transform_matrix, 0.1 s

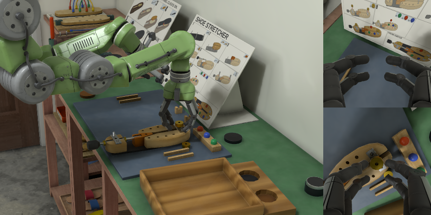R 574 -69 70, 0 0 -100, 81 -59 0, 32, tips 18 -24 146, 18 24 147, -18 24 147, -18 -23 147. L 608 167 137, 61 26 -75, 40 -92 0, 28, tips 18 22 130, 18 -21 130, -18 -22 131, -18 22 131. Base. Camera -99 -1367 816, 39 82 -43, 91 -42 2
right matrix: 0.586 0.810 0.001 0.574 0.810 -0.586 0.001 -0.069 0.002 0.000 -1.000 0.070; gripper: 0.032; thumb: 0.018 -0.024 0.146; index: 0.018 0.024 0.147; middle: -0.018 0.024 0.147; ring: -0.018 -0.023 0.147
left matrix: 0.687 0.398 0.608 0.608 0.300 -0.917 0.262 0.167 0.662 0.002 -0.749 0.137; gripper: 0.028; thumb: 0.018 0.022 0.130; index: 0.018 -0.021 0.130; middle: -0.018 -0.022 0.131; ring: -0.018 0.022 0.131
base: 0.000 0.000 0.000

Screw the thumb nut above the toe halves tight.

right matrix: 0.621 0.784 0.000 0.574 0.784 -0.621 0.001 -0.067 0.001 0.000 -1.000 0.070; gripper: 0.024; thumb: 0.018 -0.020 0.146; index: 0.018 0.019 0.147; middle: -0.018 0.019 0.147; ring: -0.018 -0.017 0.147
left matrix: 0.687 0.398 0.608 0.608 0.299 -0.917 0.262 0.167 0.662 0.002 -0.749 0.138; index: 0.018 -0.022 0.130
